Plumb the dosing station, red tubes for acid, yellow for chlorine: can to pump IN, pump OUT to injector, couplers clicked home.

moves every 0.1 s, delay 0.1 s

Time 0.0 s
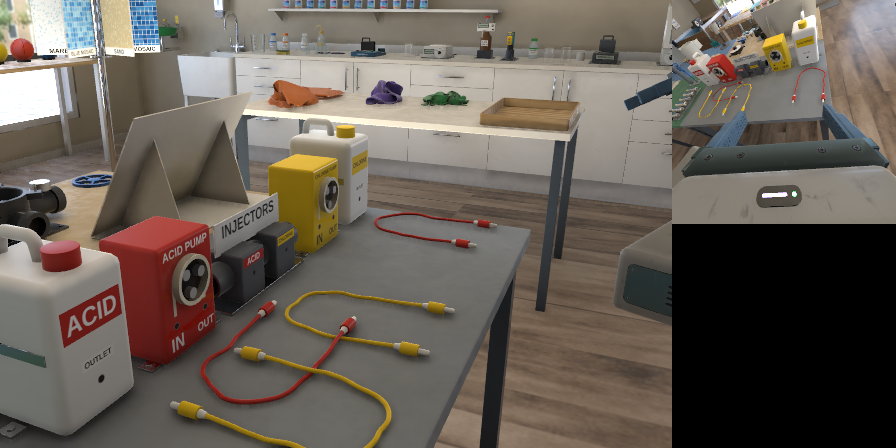C519 R633540542412546512526525593110e661442489

hold
B500500503
B500500511
B500500523
B500500535
R499500500 B500500546
B500500556
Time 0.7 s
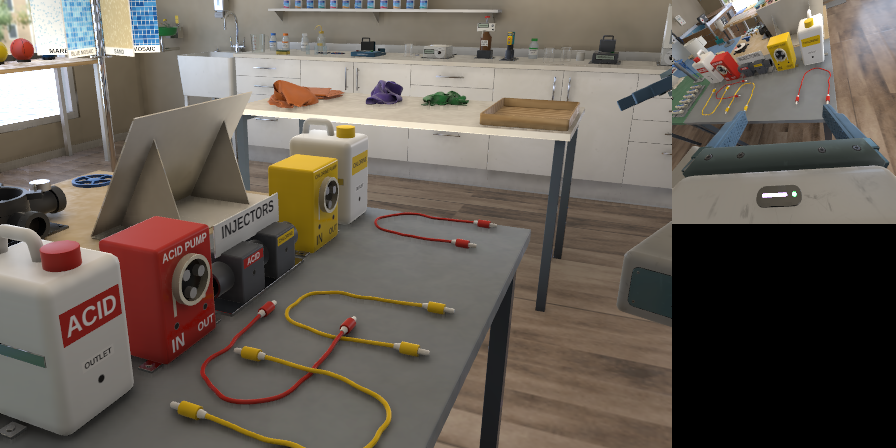C519 R628540540411546506519525595110e658442488

B500500564
B500500571
B500500577
R500500499 B500500582
B500500585
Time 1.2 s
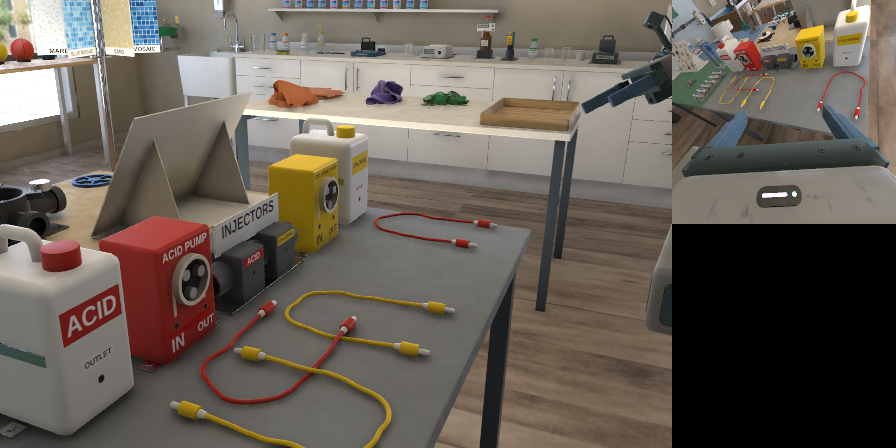C519 R609540529412546485496525597110e651442486

B500500587
B500500587
B500500585
B500500580
B500500575
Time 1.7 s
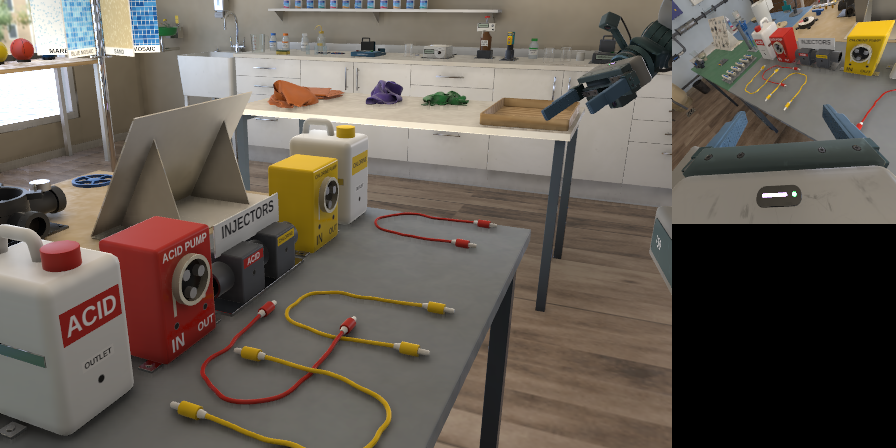C519 R590540510421546460468525591110e643442482

B500500568
B500500560
B500500551
R500500501 B500500540
B500500529
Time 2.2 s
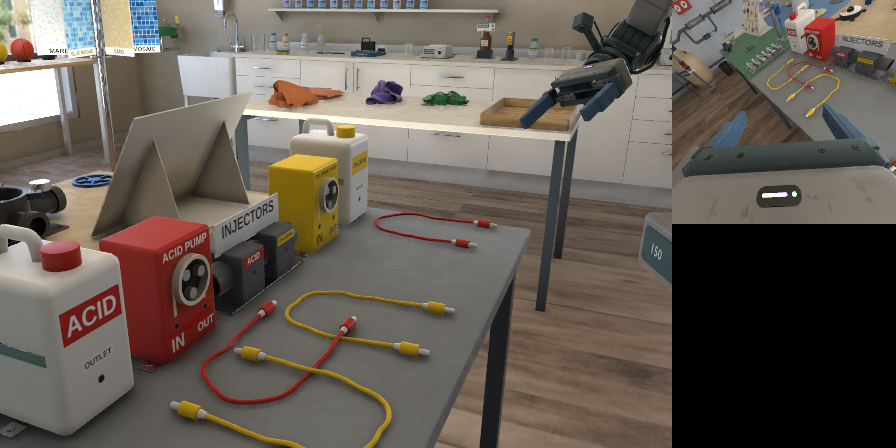C519 R581540494431546444449525582110e638442477

B500500517
B502500508
B512500507
R500500501 B528500512
B544501520
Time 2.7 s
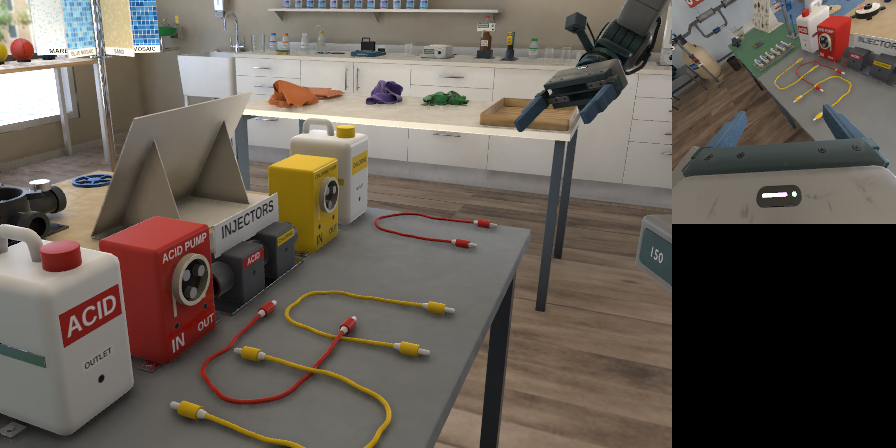C519 R577540489434545440445525580110e633442476

R496501499 B552501524
B552501525
B543501520
B528500514
R502499501
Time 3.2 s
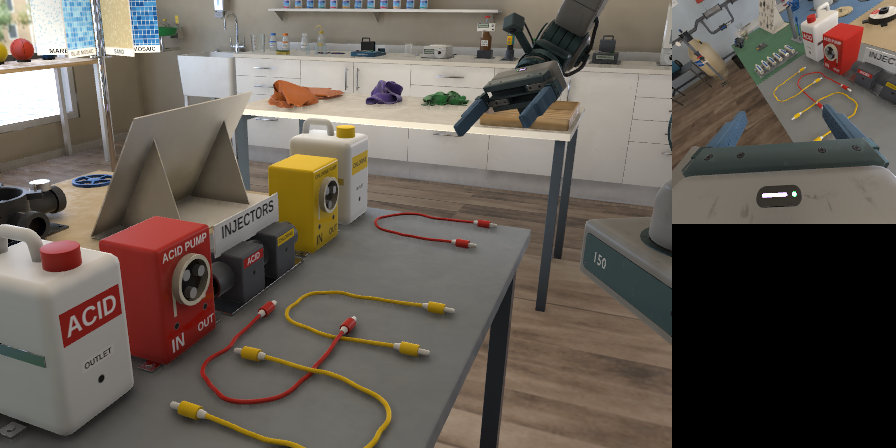C519 R550540480439546435439525575110e609442471

hold
hold
hold
hold
hold
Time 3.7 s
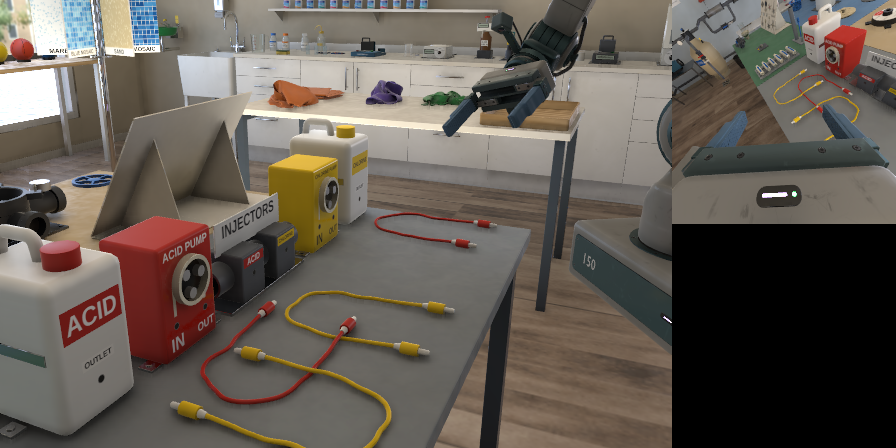C519 R549540480439546435439525575110e609442471

hold
R499501500
R497505500501500498500
R494510501501501495500
R491516501502501491500
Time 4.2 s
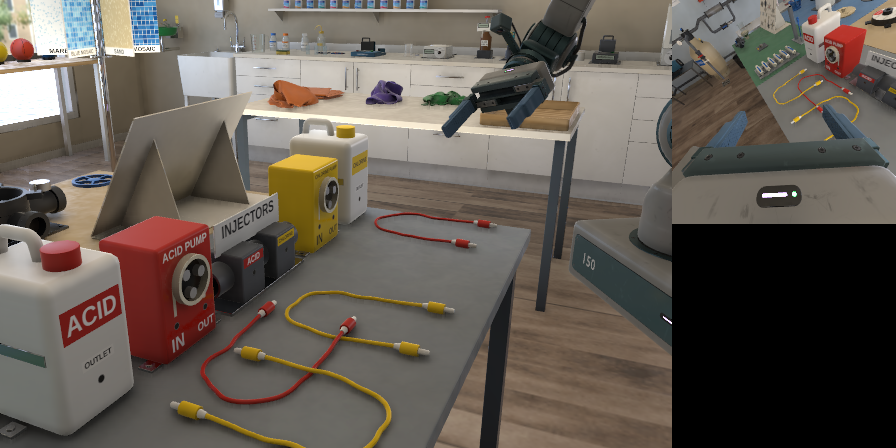C519 R549541480440547436439526575110e608443472

R487522501503502488500
R483528500504503486500
R480533500506504485500
R477537501508506484500
R474539501509507483500
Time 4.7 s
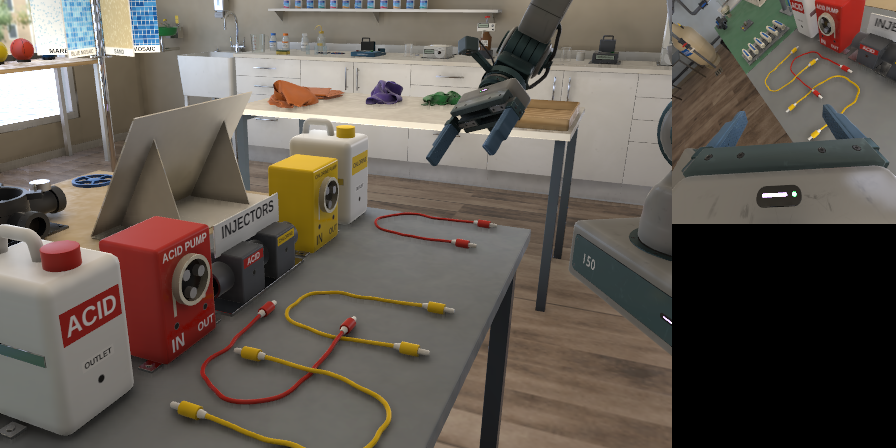C519 R541555481449564442450533580110e600445476

R471540499510509483500e476508507
R467540499512511484500e474509506
R465538497514512486500e472510503
R461536494515513489500e468512499
R459533490515515492500e467513497
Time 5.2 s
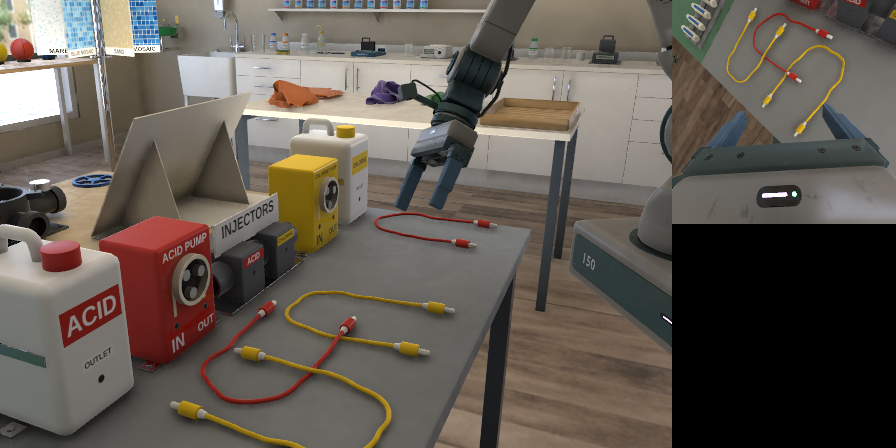C519 R525575480462585464473527592110e585450478

R458530486515516495500e466515494
R457525482515517499500e466515491
R457520478514517502500e466516488
R458514473512517505500e468516486
R461510470510516508500e470517485
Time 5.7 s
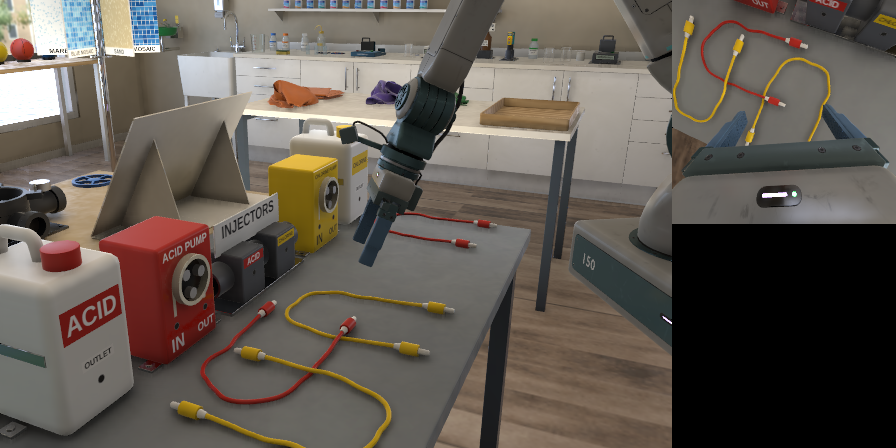C519 R504588472461592497502504600110e568458473

R464506467509516511500
R468502465507515512500
R473499464505514512500
R478497465504512513500
R483497467502510512500
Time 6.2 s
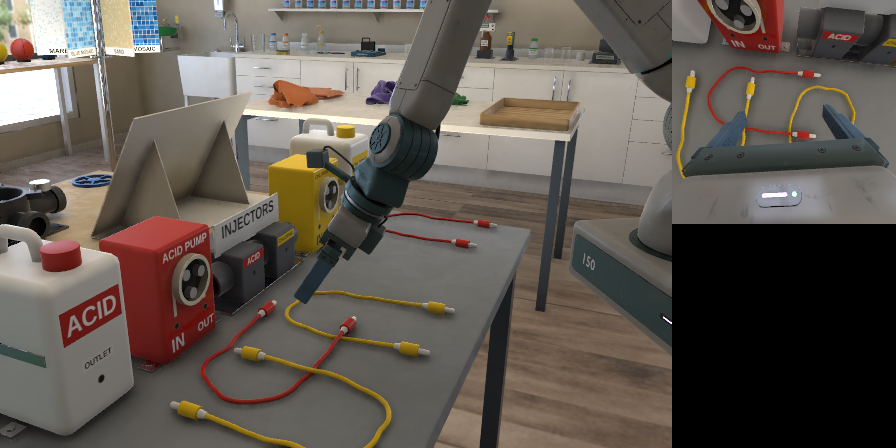C519 R487590455447582520528494596110e555466464

R486496470501509511500
R490495474500507510500
R494496479500506508500
R496497485500504507500e493507493
R497498490e495506497
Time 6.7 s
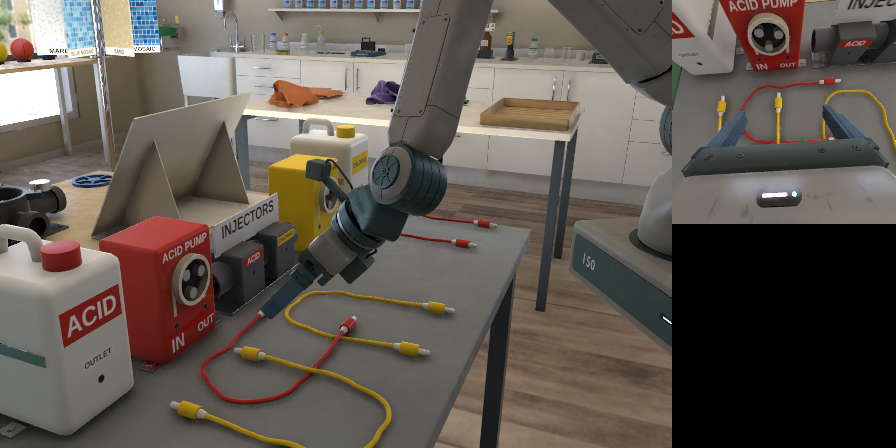C519 R481589443438573529540499591110e550470458

R499500496500501502500
R499499499
hold
hold
hold
R496507502500500500460
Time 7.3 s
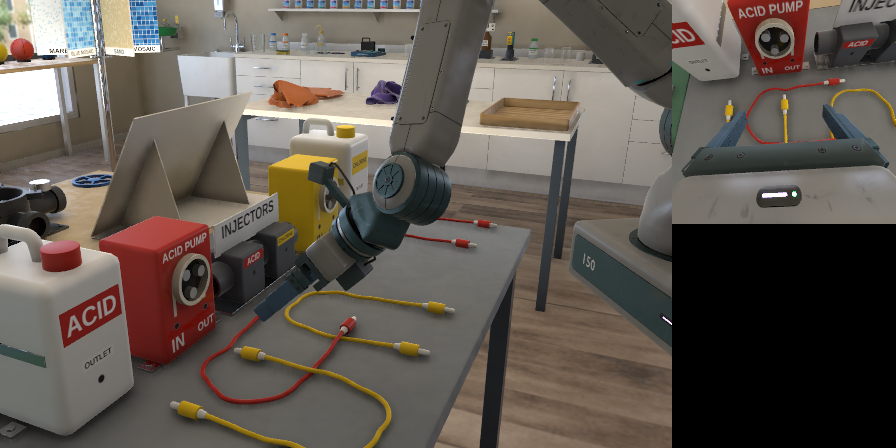C519 R480588440435570530542500591110e549472457

R492515504500501500460
R486525506501501499460
R483529507501501499460
R481534509501502500460
R481535509500502500500
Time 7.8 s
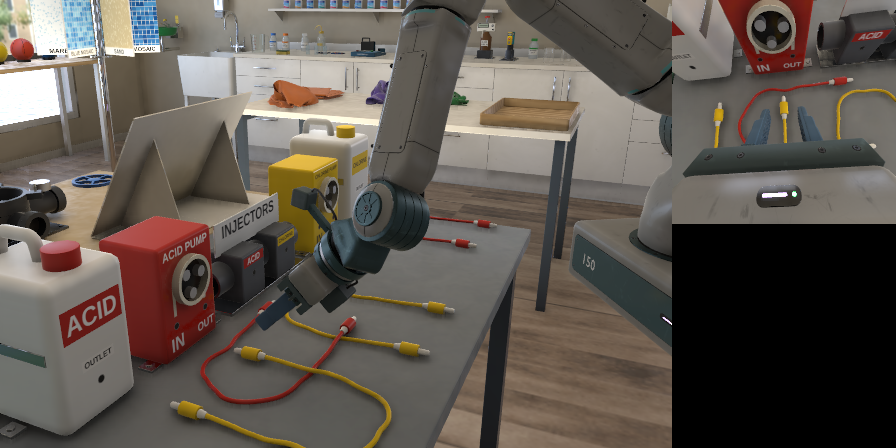C519 R474600443437570532544499590029e541483457

R484532508
R487525505
R492517504
R495511502
R498505501
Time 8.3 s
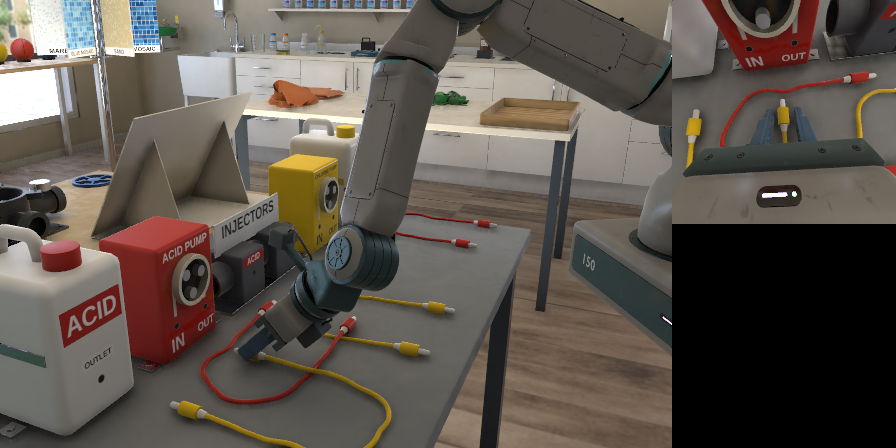C519 R468612446437570533545499589029e534494458

hold
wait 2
R500501500
R500504500
R500506500
R500506500
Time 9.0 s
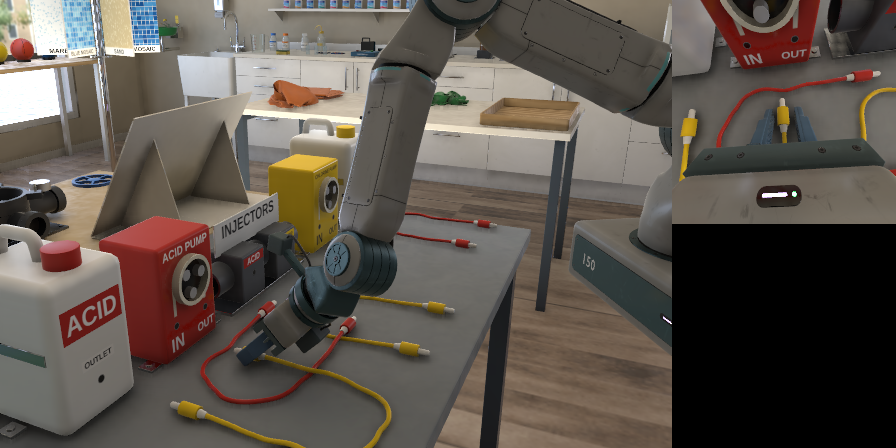C519 R468613446437570533545499589029e534495458

R500500500
hold
hold
hold
hold
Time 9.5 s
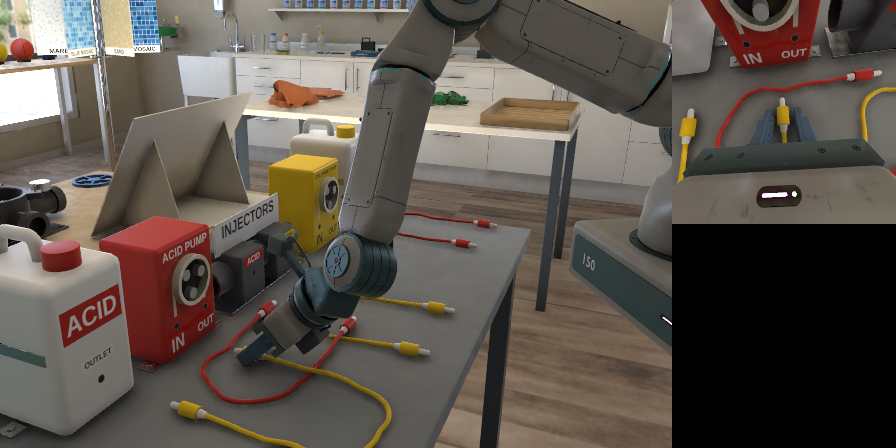C519 R468613446437570533545499589029e534495458

hold
R500500500500500500471
hold
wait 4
R501490501
R502480503
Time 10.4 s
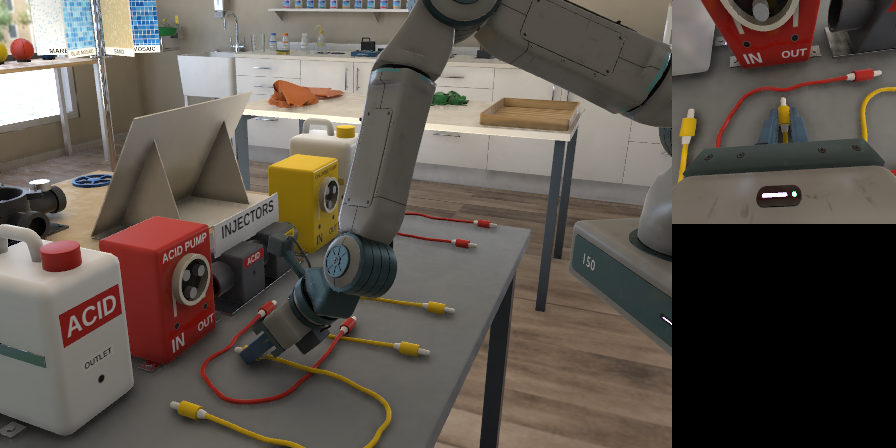C519 R468613446437570533545499589015e534495458

R504468507500500499500
R507464513499500498500
R511461522498500497500
R515462531498500497500
R519467538499500496500
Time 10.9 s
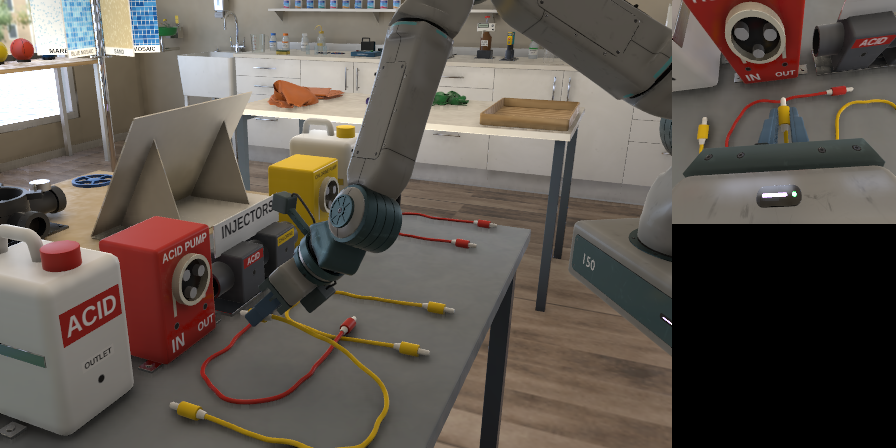C519 R471597453439573531545499589015e545477464

R521473542499500496500
R522479545498500496500
R523483547498500497500
R524487548499499497500
R524490547499499497500
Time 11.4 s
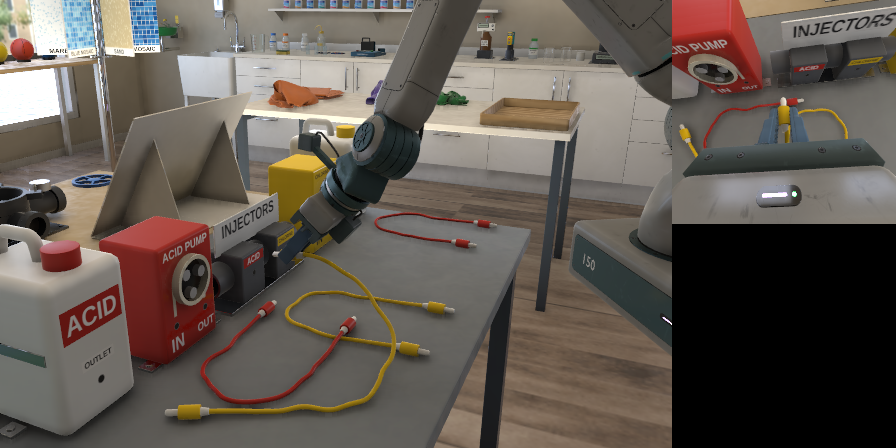C519 R482585474443577529545499590015e561464474

R524492548499499497500
R524493549499500497500
R524495549499500498500
R524496549499500498500
R525498549
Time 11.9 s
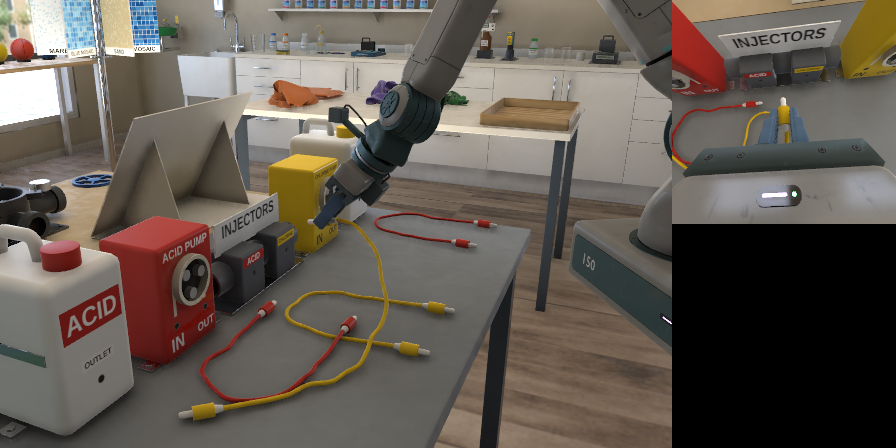C519 R494581496446580527544499590015e571459482

R525498550
R524499549
R523500549500499500500
R523501549500499501500
R524501550501499502500
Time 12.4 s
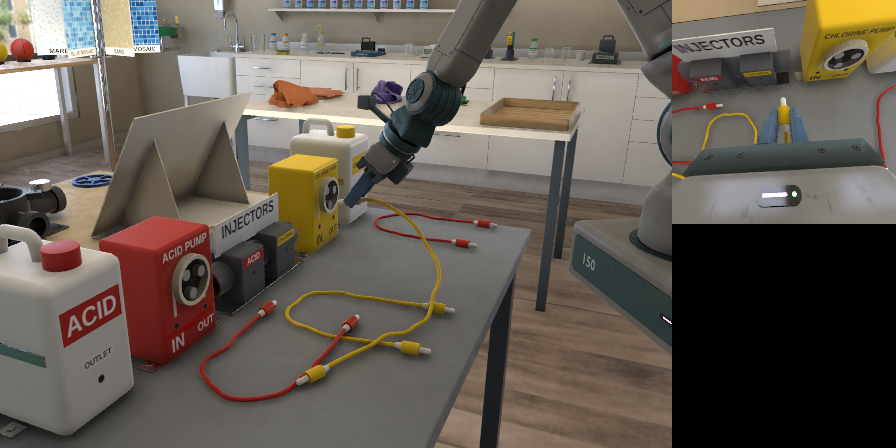C519 R507581523447581526543499590015e587460500

R523501550501500502500
R522503550501500502500
R521504550501500503500
R521505551502500504500
R520506551502500504500
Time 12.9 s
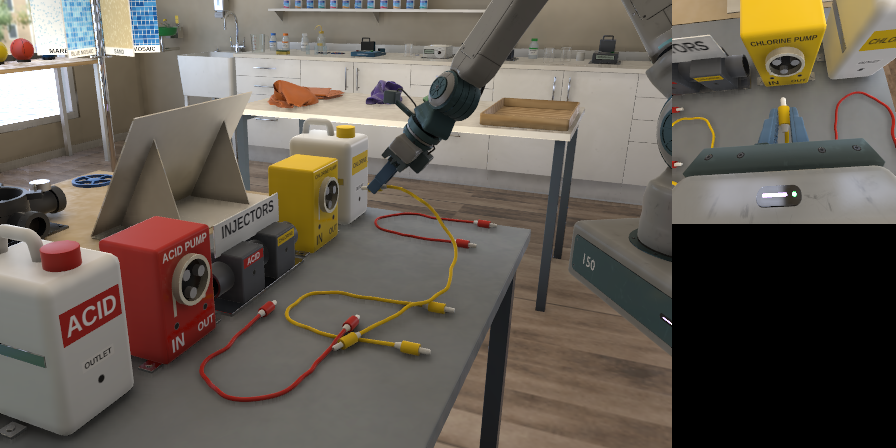C519 R518582546444578527543499590015e600465513

R518508551502499503500
R516510551502499503500
R514513551502500504500
R510518550501500504500
R506522548501500504500
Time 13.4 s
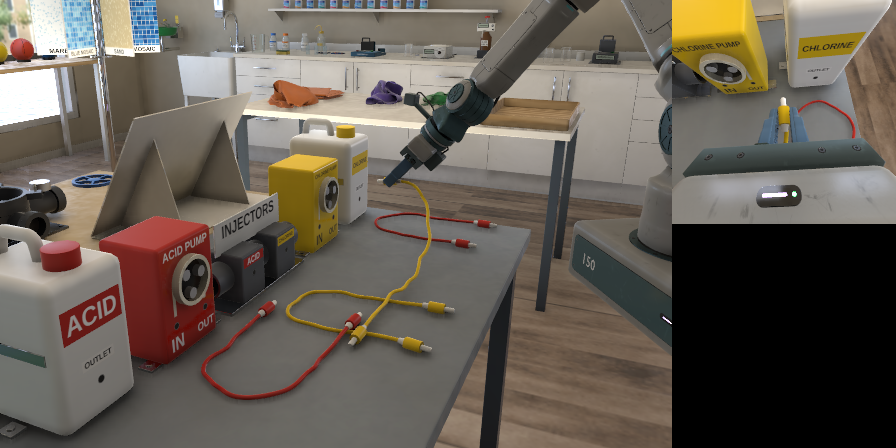C519 R527588574439573529542499591015e618482532

R499525539502500503500
R494526529502500503500
R490522517
R491517510
R494509504
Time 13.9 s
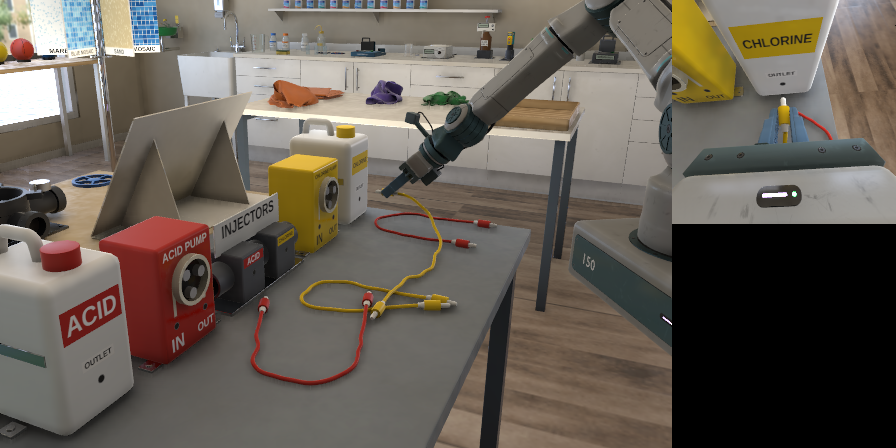C519 R526600589436570530542499591015e619499541

hold
hold
hold
hold
hold
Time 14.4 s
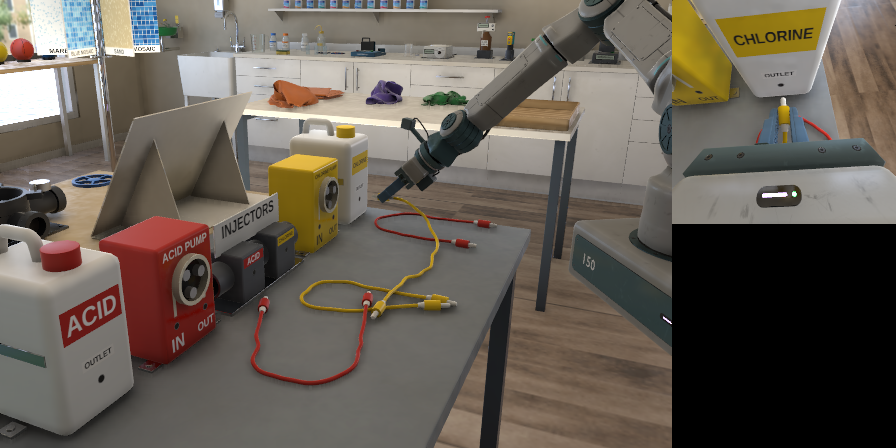C519 R525601590436570531542499591015e619500541

R492504502500499500500
R484508505
R482508506499499501500
R487503505
R492499503
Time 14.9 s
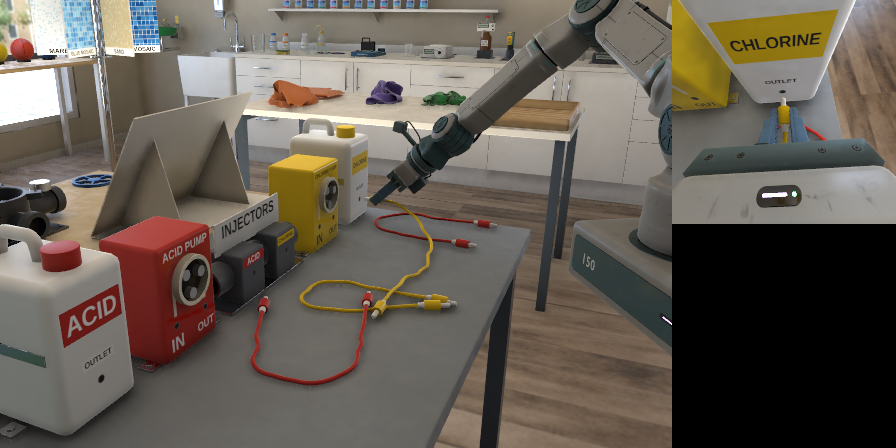C519 R519604592435570529541500591015e614504542

R493499503
R495500502
R498500501
hold
hold
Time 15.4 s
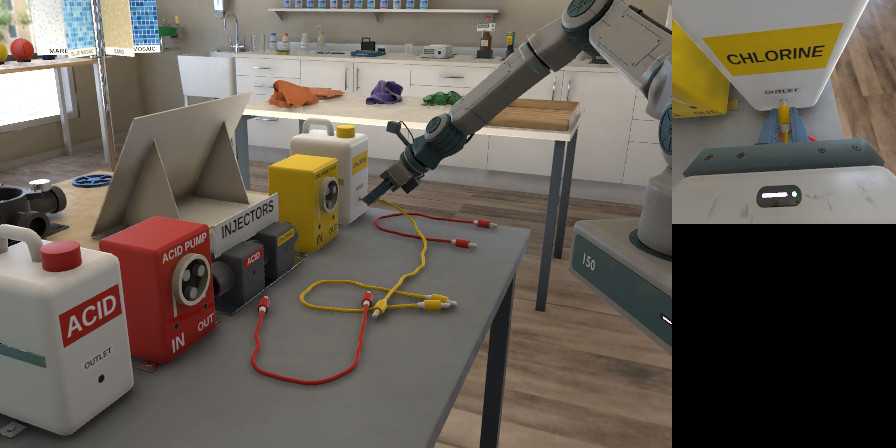C519 R517604593435570529541500591015e612504542

R494499502
R489499504
R485499506
R485499507
R486499507
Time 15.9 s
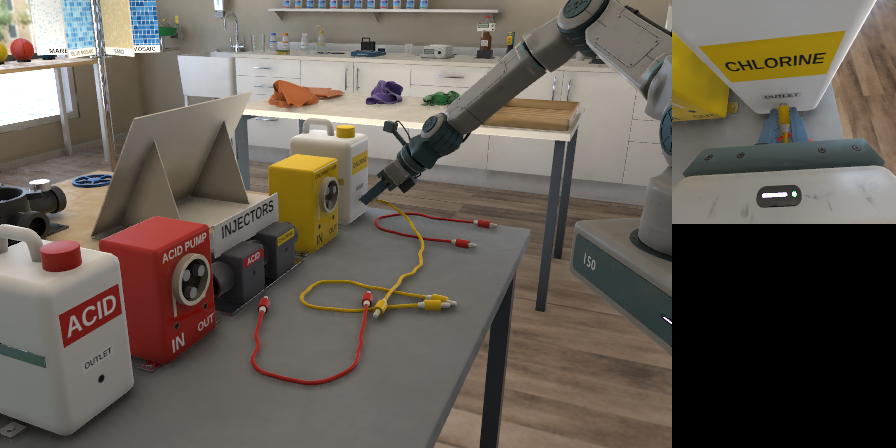C519 R516604594435571529541500591015e610505542

R488499505502500501500
R498499501
R503499498
hold
R503498497
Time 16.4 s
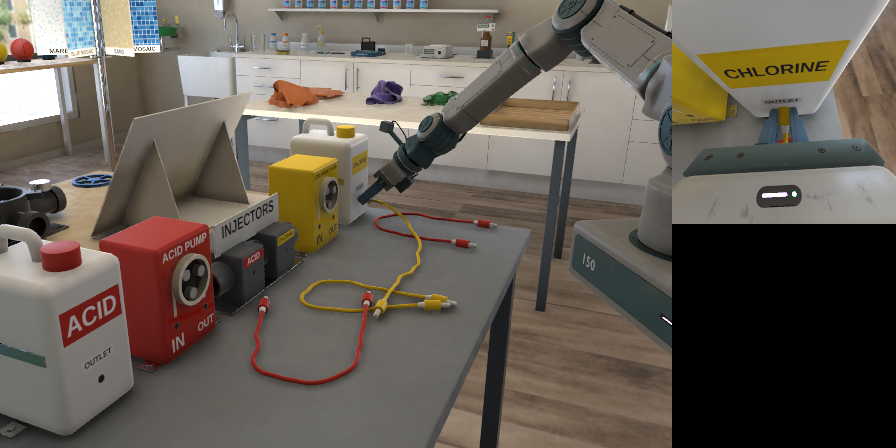C519 R514604594435570530541499591015e609505542

R503498497
hold
hold
R500498499
R498498500
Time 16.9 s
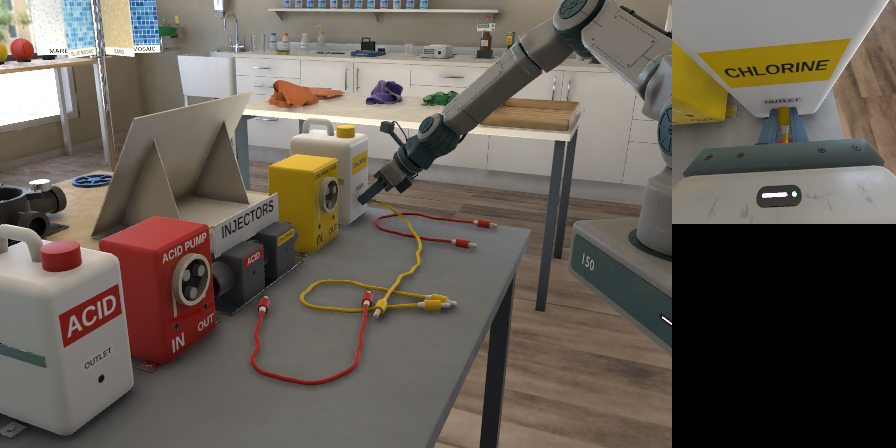C519 R514604594435570530541499591015e609505542

hold
R499499500500500501515
R499499500
R500499500
R501501500
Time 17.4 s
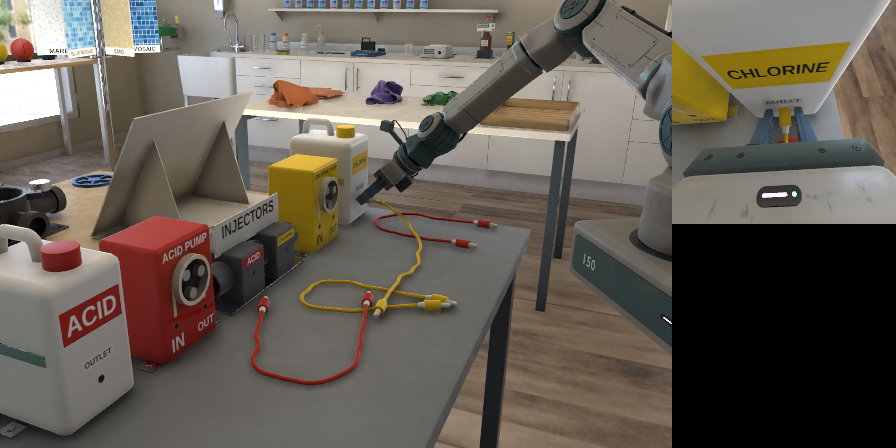C519 R514604594435570529541500591030e609505542

R503499499
R509493494
R516487487500499500500
R520482476500496500500
R520481466500492499500
